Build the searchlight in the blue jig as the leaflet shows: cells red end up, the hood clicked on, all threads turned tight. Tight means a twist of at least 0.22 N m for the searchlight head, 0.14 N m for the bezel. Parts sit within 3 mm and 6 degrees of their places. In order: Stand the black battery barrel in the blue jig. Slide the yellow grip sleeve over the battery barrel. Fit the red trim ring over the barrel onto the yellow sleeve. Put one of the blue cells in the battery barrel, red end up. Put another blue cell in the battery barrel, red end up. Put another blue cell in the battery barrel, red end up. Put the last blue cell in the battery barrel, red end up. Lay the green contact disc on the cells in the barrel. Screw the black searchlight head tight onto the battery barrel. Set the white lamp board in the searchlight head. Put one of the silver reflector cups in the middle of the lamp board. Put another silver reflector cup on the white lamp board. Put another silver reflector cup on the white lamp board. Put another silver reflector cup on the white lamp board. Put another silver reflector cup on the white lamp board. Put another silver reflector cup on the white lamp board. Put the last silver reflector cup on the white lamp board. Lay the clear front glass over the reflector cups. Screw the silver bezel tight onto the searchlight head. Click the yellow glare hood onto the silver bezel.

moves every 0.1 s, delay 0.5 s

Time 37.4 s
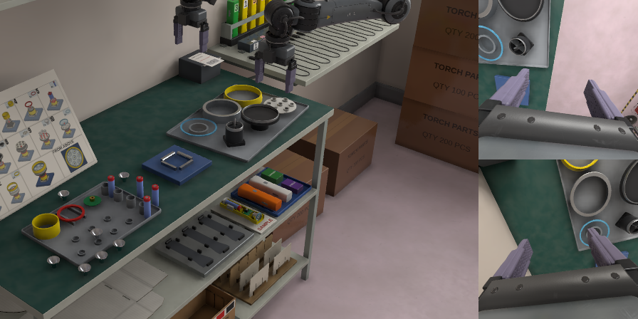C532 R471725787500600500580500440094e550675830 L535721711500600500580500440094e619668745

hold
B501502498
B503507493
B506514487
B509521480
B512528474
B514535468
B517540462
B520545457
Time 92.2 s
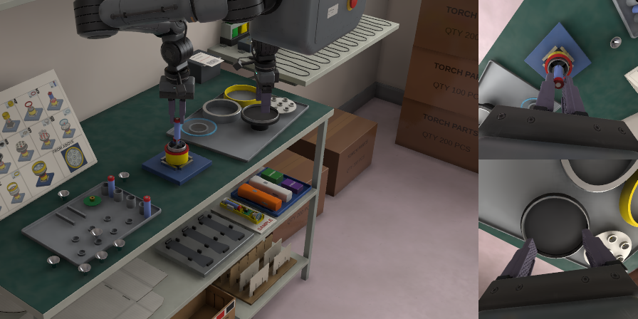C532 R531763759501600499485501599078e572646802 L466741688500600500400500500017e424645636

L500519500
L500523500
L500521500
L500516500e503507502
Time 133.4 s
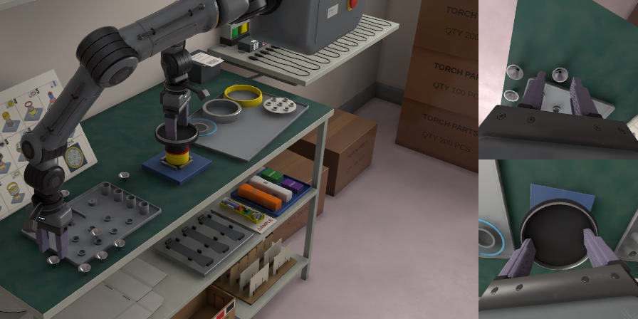C532 R466752692500600499476499403083e505660750 L401771575500600500409500541043e442639565

R499500500499447500500
R500500500500447500500e492480494
R501500500500448501500e494486495
R500500500499448501500e497492498
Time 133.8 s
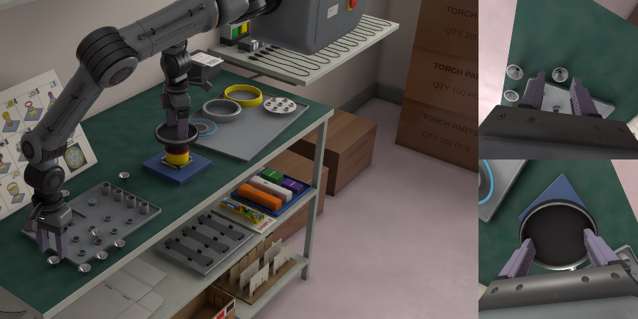C532 R466752692501600500550499413083e502654749 L401771575500600500409500541043e442639565

R500500500499448500500e499498499
R500500500500447500500e500502499
R500500500500447500500e500502499
R500500500500447501500e501500502
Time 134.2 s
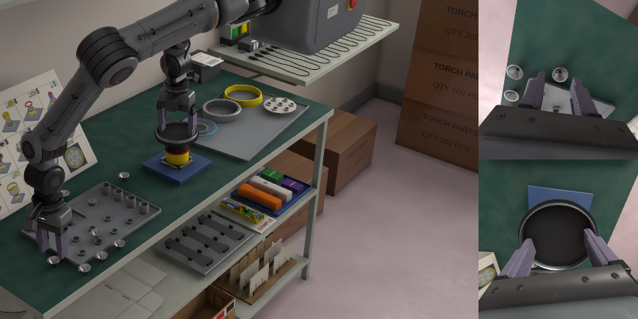C532 R466752692500600500599500486083e498645747 L401771575500600500409500541043e442639564

R500500500499447501500e500499501
R500500500500447500500e500499500
R500500501500448500500e500500500
R500500500500448500500e501502501
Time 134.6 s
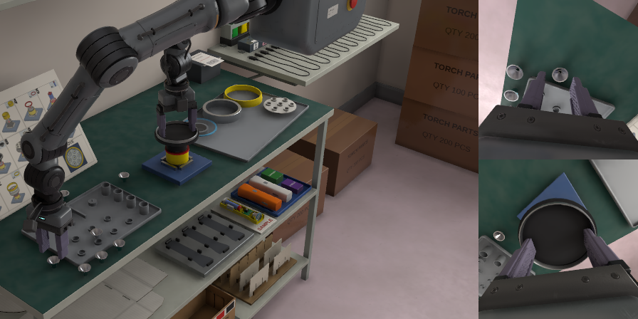C532 R466752692501600499585500553083e498644746 L401771575500600500409500541043e442639565

R500500500500447500500e500499500
R500500500499447500500e500498501
R500500500499447500500e501500502
R500500501500447501500e501503501
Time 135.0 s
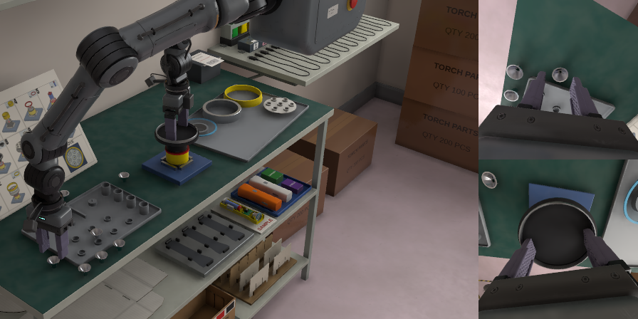C532 R466752692501600500521500598083e497644746 L401771575500600500409500541043e442639565

R500500500500448501500e500499500
R500500499499448500500e500499500
R499500500499447500500e500501500
R500501500500447500500e499499498
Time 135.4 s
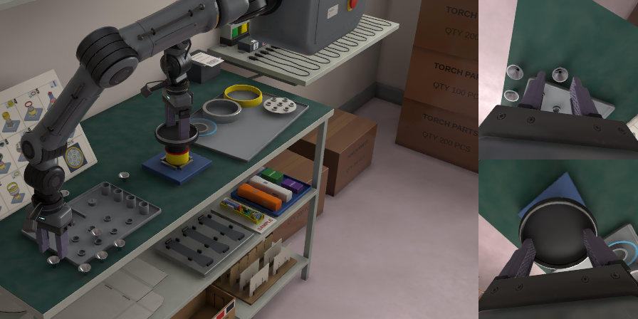C532 R466752692501600499444501583083e497644746 L401771575500600500409500541043e442639564

R500500500500447500500
R500500500500451500511
R499500500500470501500
R500500500499489500500
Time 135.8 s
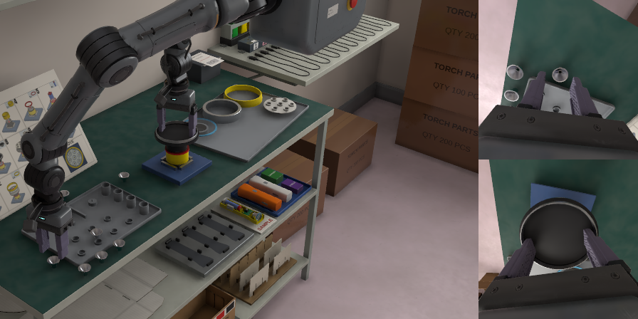C532 R466752692501600499402501518083e498644747 L401771575500600500409500541043e442639565

hold
hold
hold
hold
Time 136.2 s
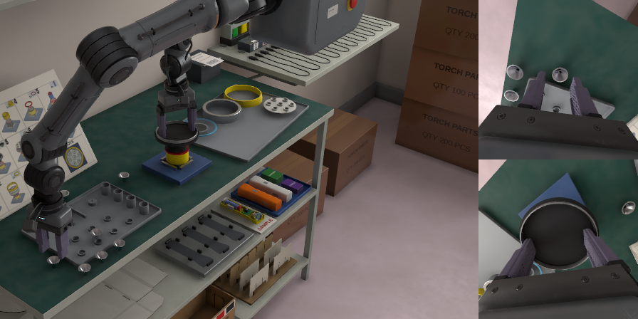C532 R466752692501600500415500447083e496640744 L401771575500600500409500541043e442639565

hold
hold
R501500500
R501500500501504500500
R501500500501523500500
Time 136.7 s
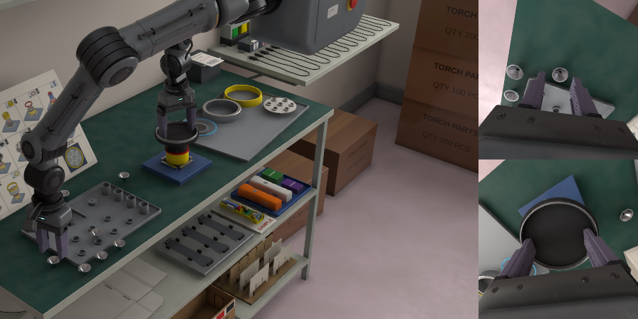C532 R466752692501600499418500443083e496639744 L401771575500600500409500541043e442639565

R501500500500542500500
R501500500500551500500
R500500500500552499500
R500500500500552499500
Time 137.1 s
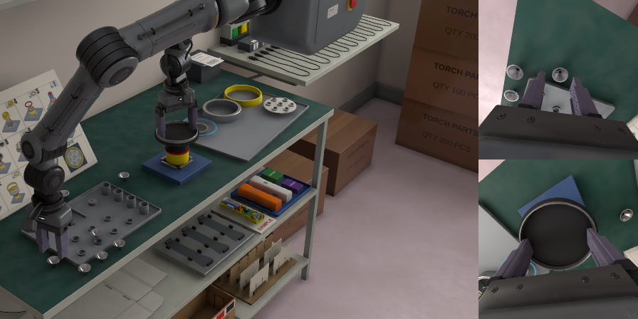C532 R466752692501600499418500443093e496639744 L401771575500600500409500541043e442639565

R500500500500553499500
R501500500500553499500
R501500500500553499500
R500500500500553499500
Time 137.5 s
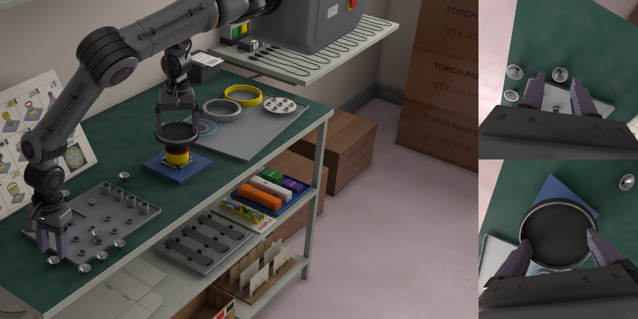C532 R466752692500600499400500493093e498645747 L401771575500600500409500541043e442639565

R500500500500552499500e503507500
R500500500500552499500e499499499
R500500500501553500500e500500500
R501500501501553500500e500499501
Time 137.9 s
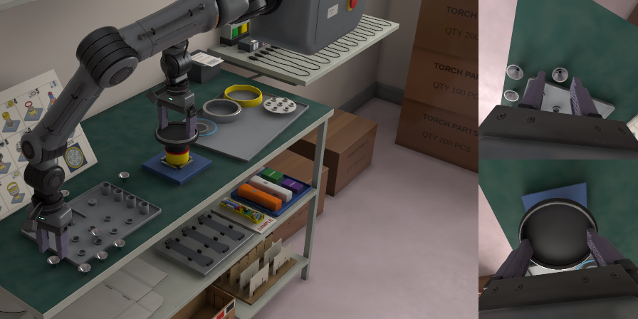C532 R466752692500600499426501567093e501653749 L401771575500600500409500541043e442639565

R500500501500553499500e500500500
R500500501500552499500e500500499
R501500501501553499500e499499499
R501500501501553499500e500501499
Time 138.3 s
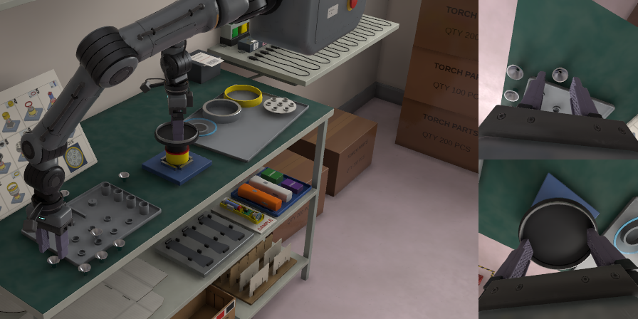C532 R466752692501600499496501600093e503656749 L401771575500600500409500541043e442639565

R501500501501552499500e499499499
R501500501501552499500e499499499
R500500501501553499500e499500498
R500500501501553499500e499499498
